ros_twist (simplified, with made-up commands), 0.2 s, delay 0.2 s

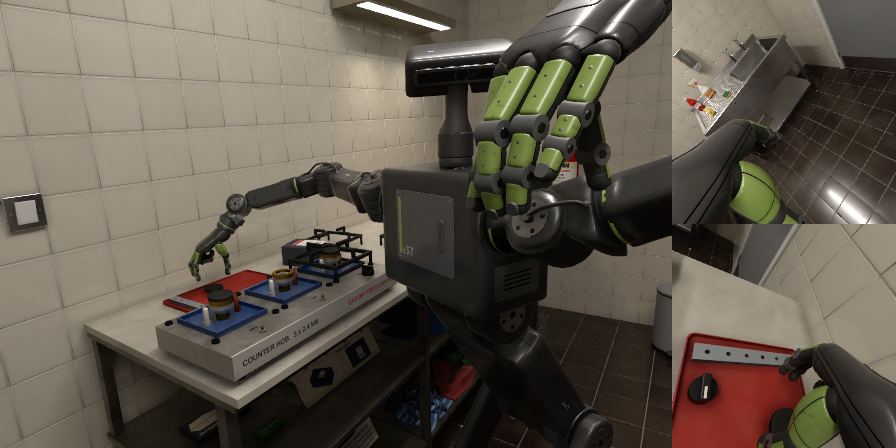R 358 -694 941, 0 0 -100, 99 -12 0, 72, tips 15 3 124, 24 90 126, 6 90 126, -10 40 66, -21 39 60. L 325 426 1302, 0 0 -100, -100 0 0, 96, tips 15 12 123, 21 -106 124, 4 -106 125, -13 -107 122, -28 -104 102. Base. Camera 598 635 1350, -44 -87 -21, -88 46 -6

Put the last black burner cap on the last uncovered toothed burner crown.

right_twist: {linear: {x: -0.013, y: -0.084, z: -0.027}, angular: {x: 0.01, y: 0.00, z: -0.33}}
right_gripper: {position: 0.072}
right_thumb: {thumb_x: 0.000, thumb_y: 0.000, thumb_z: 0.000}
right_index: {index_x: 0.000, index_y: 0.000, index_z: 0.000}
right_middle: {middle_x: 0.000, middle_y: 0.000, middle_z: 0.000}
right_ring: {ring_x: 0.000, ring_y: 0.000, ring_z: 0.000}
right_little: {little_x: 0.000, little_y: 0.000, little_z: 0.000}
left_twist: {linear: {x: 0.000, y: 0.000, z: 0.000}, angular: {x: 0.00, y: 0.00, z: 0.00}}
left_gripper: {position: 0.096}
left_thumb: {thumb_x: 0.000, thumb_y: 0.000, thumb_z: 0.000}
left_index: {index_x: 0.000, index_y: 0.000, index_z: 0.000}
left_middle: {middle_x: 0.000, middle_y: 0.000, middle_z: 0.000}
left_ring: {ring_x: 0.000, ring_y: 0.000, ring_z: 0.000}
left_little: {little_x: 0.000, little_y: 0.000, little_z: 0.000}
cmd_vel: {linear: {x: 0.000, y: 0.000}, angular: {z: 0.00}}
